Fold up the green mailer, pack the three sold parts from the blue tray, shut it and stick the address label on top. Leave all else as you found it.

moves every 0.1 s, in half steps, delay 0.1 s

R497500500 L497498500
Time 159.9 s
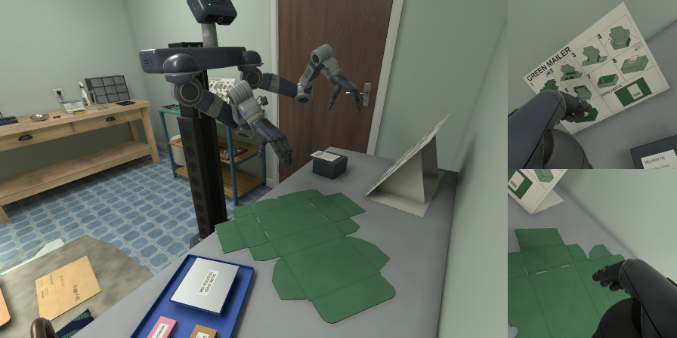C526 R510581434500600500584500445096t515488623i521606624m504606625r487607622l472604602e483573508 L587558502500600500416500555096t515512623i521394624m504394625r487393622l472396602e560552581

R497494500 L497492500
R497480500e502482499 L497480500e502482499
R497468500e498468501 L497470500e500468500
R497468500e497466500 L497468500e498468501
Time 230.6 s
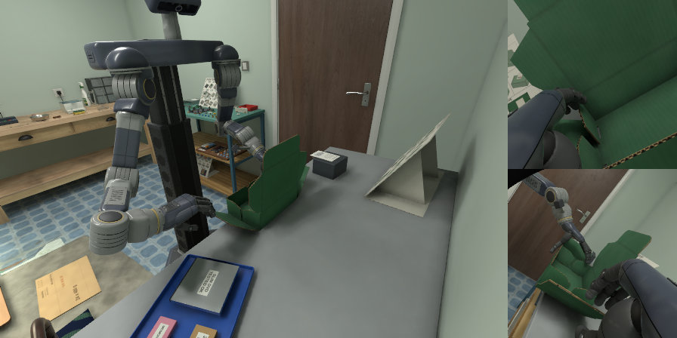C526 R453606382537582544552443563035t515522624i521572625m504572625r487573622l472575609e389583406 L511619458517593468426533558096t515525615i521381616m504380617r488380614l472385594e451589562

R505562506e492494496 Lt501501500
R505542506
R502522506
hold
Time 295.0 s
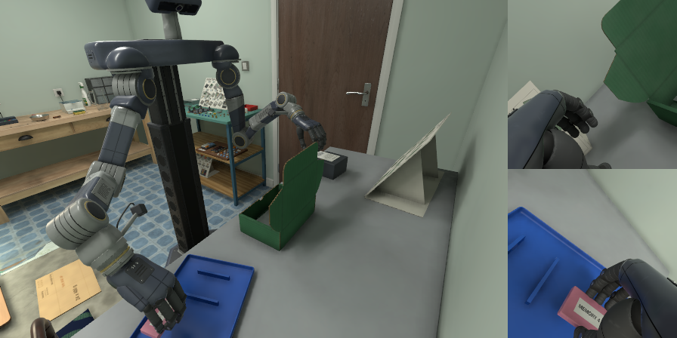C526 R449612330500600500595500469036t516522624i521573625m504572625r487572622l472569610e387578401 L547587465518594470453534581047t515484624i521422625m504422626r488422621l473420609e478596535

R543460561500506500500
R546466565500508500500
R550474573500512500500
R552482579500516500500
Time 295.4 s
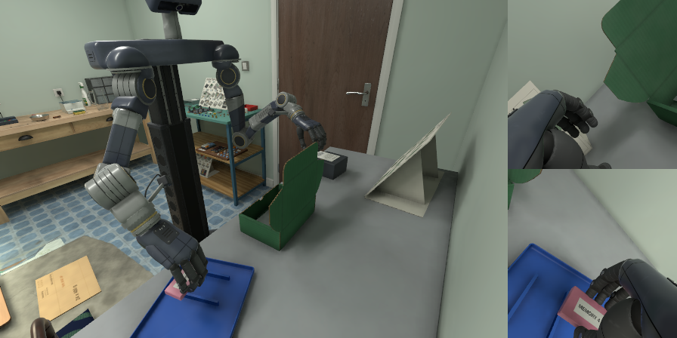C526 R459604344500600499593500463036t516522624i521573625m504572625r487572622l472569610e388582406 L547587465518594470453534581047t515484624i521422625m504422626r488422621l473420609e478596535

R556490583502520499500
R557496588502520499500t500532489
R557500588500520500500e522520528
R558502587501520502500e525514521
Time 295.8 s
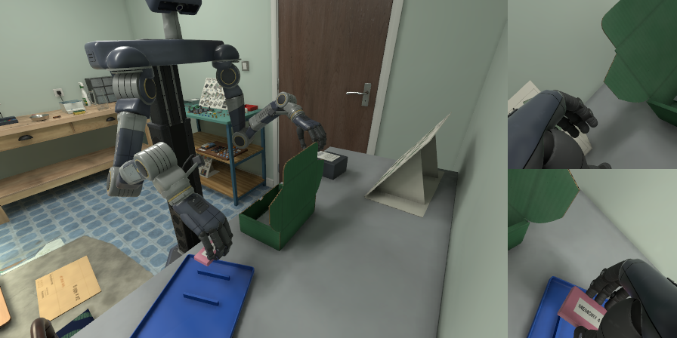C526 R472602362500600500587500450036t516522624i521573625m504572625r487572622l472569610e393588414 L547587465518594470453534581047t515484624i521422625m504422626r488422621l473420609e478596535

R560502585500520500500e531510516
R561504584500514500500e530506509
R563506583e533502500
R568504579e539496492
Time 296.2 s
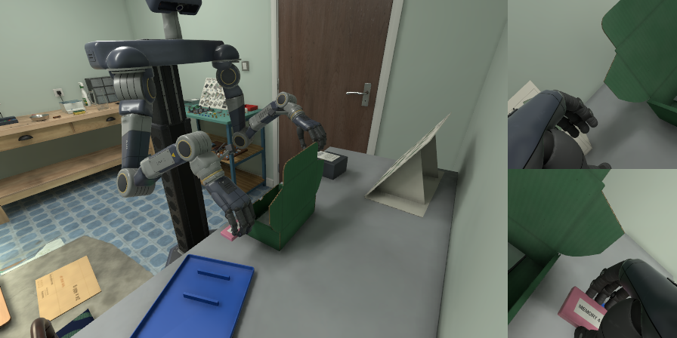C526 R485603381500600500580500440036t515522624i521573625m504572625r487572622l472569610e400590416 L547587465518594470453534581047t515484624i521422625m504422626r488422621l473420609e478596535

R569506578e543492486
R567508575e546490487
R561506571e547488488
R549504556e541490491
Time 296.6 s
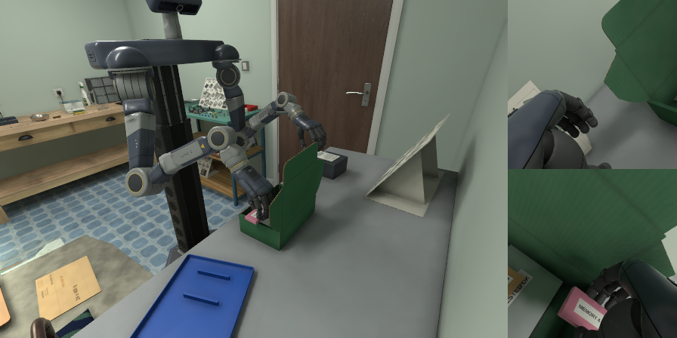C526 R501605398499600500580500440036t515522624i521573625m504572625r487572622l472569610e410587414 L547587465518594470453534581047t515484624i521422625m504422626r488422621l473420609e478596535

R533502538e529492495
R515500519
hold
R497498500500500497500
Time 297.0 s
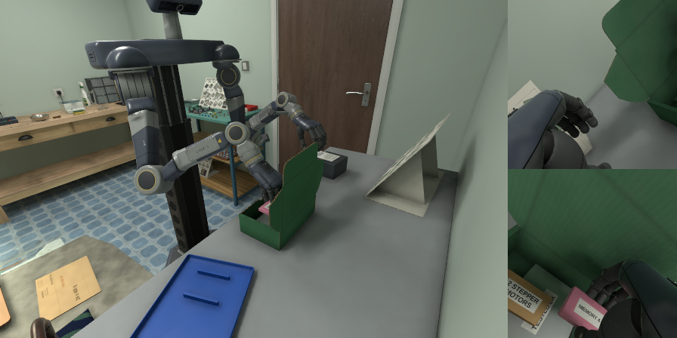C526 R507606405499600500580500440036t515522624i521573625m504572625r487572622l472569610e415586413 L547587465518594470453534581047t515484624i521422625m504422626r488422621l473420609e478596535

hold
hold
hold
hold
R497500500
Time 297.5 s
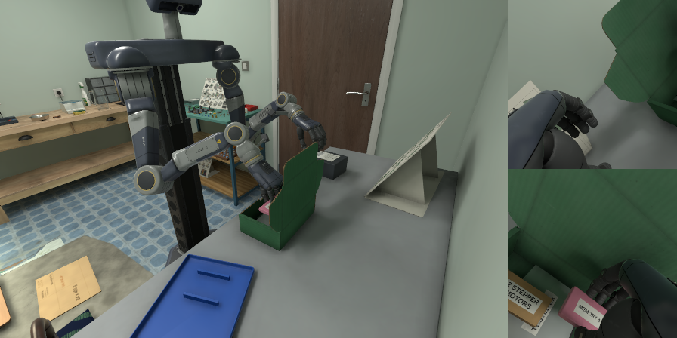C526 R507605405501600500580500440036t515522624i521573625m504572625r487572622l472569610e414586413 L547587465518594470453534581047t515484624i521422625m504422626r488422621l473420609e478596535

R497502500
hold
hold
hold
R497518502
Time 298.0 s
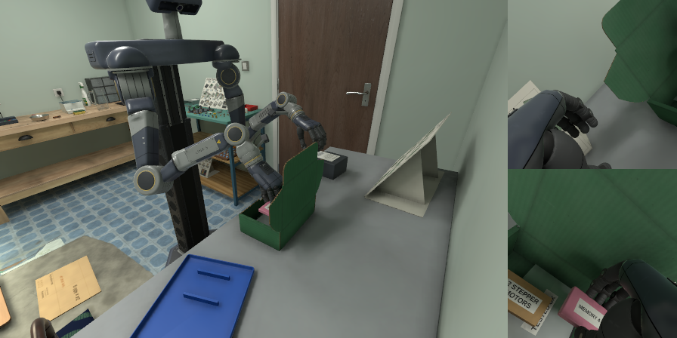C526 R507606405500600500580500440036t515522624i521573625m504572625r487572622l472569610e414587414 L547587465518594470453534581047t515484624i521422625m504422626r488422621l473420609e478596535

R498538501
R498552501
R497558500
R499550498500502500500
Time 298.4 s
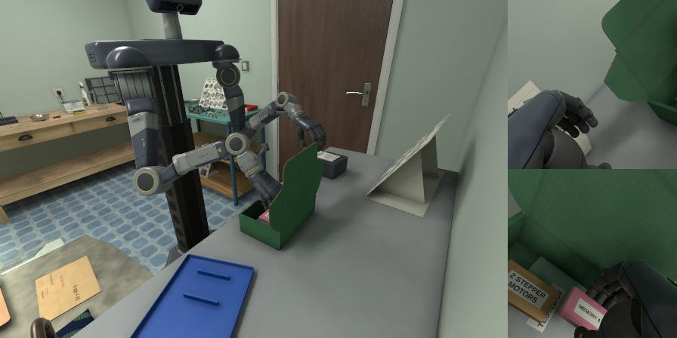C526 R507617405500600500580500440036t515522624i521573625m504572625r487572622l472569610e410589418 L547587465518594470453534581047t515484624i521422625m504422626r488422621l473420609e478596535

R500538500
R500528503
R497522502
R497512502
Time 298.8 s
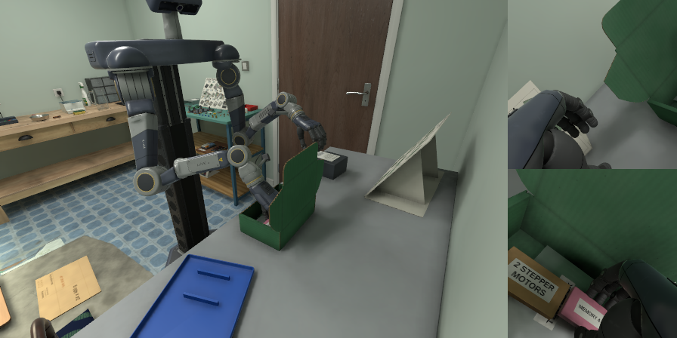C526 R507624405500600500579500439036t515522624i521573625m504572625r487572622l472569610e409591421 L547587465518594470453534581047t515484624i521422625m504422626r488422621l473420609e478596535

R498502501
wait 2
R498500501t500517496i500491498m500495498r500497499
Rt500501500i500499500m500499500r500499500
Rt500499500i500502500m500502500r500502500l500502500
Rt500498500i500503500m500503500r500503500l500503500
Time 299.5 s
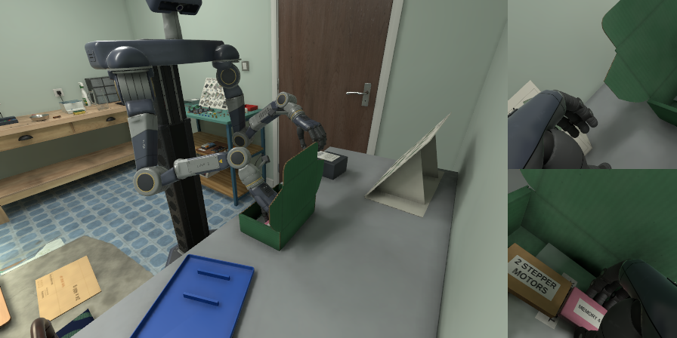C526 R507625405500600500579500439039t516520625i521573625m504573625r487572622l472569610e409591421 L547587465518594470453534581047t515484624i521422625m504422626r488422621l473420609e478596535

Rt500497500i500504500m500504500r500504500l500505500
Rt500493500i500506500m500506500r500506500l500510500
Ri500506500l500509500
Ri499505500
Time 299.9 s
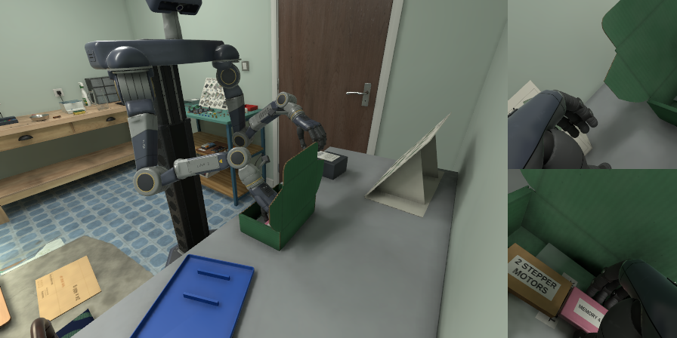C526 R507625405500600500579500439049t516515624i521579625m504579625r487578622l472578610e409591421 L547587465518594470453534581047t515484624i521422625m504422626r488422621l473420609e478596535

R498488501t499500500i499501500e503496488
R498466501
R499438498t500502500i500497500m500499500
R498414501
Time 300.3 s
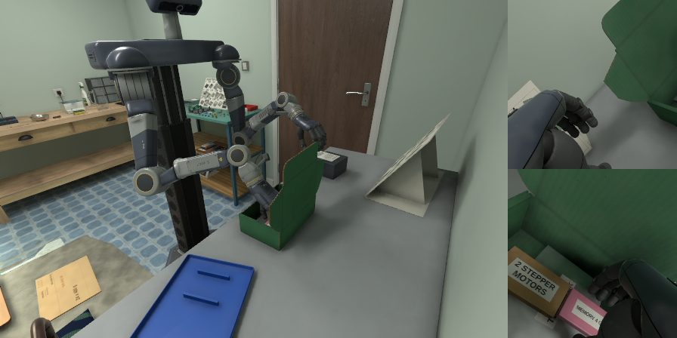C526 R507620405500600500579500439052t515513624i521581625m504580625r487579622l472581610e410590418 L547587465518594470453534581047t515484624i521422625m504422626r488422621l473420609e478596535

R495408507496496495500t500501500
R490418513493490488500
R485426520488484482500e480502501
R483430524487482477500e471508508
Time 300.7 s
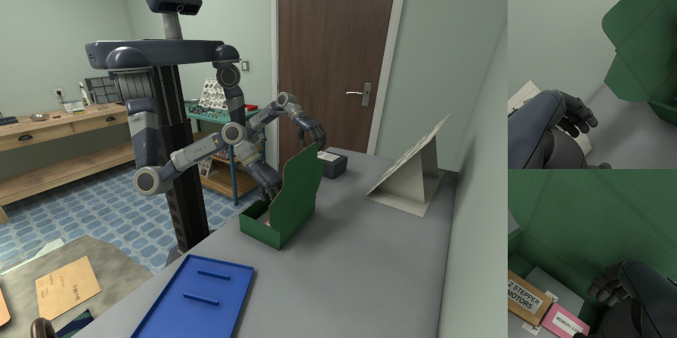C526 R506601407507600496582492443050t515514624i521579625m504579625r487580622l472581610e410588416 L547587465518594470453534581047t515484624i521422625m504422626r488422621l473420609e478596535

R483430524486480476500
R486432524486480476500
R489432519487480474500
R495432509487480474500
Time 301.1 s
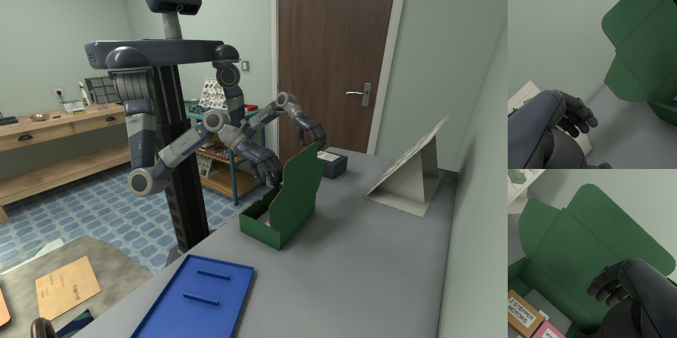C526 R504585411527596488586470458050t515514624i521579625m504579625r487580622l472581610e404591420 L547587465518594470453534581047t515484624i521422625m504422626r488422621l473420609e478596535

R501434502490480475500
R506436495492480473500e485492484
R511436489492480473500e487488474
R515438483493478475500
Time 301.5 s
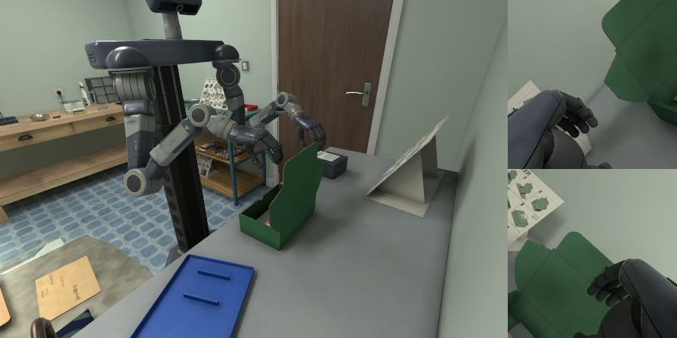C526 R506570411547587486583451475050t515514624i521579625m504579625r487580622l472581610e401590417 L547587465518594470453534581047t515484624i521422625m504422626r488422621l473420609e478596535

R527450476494480479500
R542470466496484485500
R546488468498490491500
R540498473499494496500
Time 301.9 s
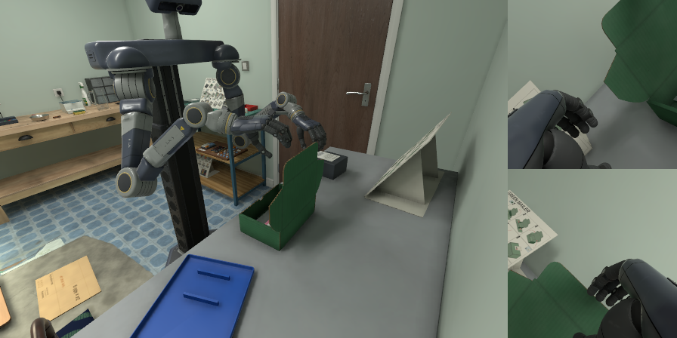C526 R514561405560579491579439489050t515515624i521579625m504579625r487580622l472581610e402585408 L547587465518594470453535581047t515484624i521422625m504422626r488422621l473420609e478596535

R526502485
R509500495502500499500
hold
hold
